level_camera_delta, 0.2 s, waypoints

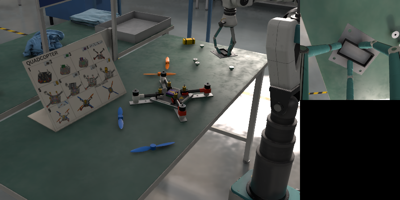R 396 702 1776, 0 100 1, -35 0 94, 45, tips 0 -29 198, 25 14 199, -25 15 199. Base. Camera 817, 0 49 87, 100 0 0

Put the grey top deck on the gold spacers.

R443500435499485500485t500511498i483491495m517491496 B500500500
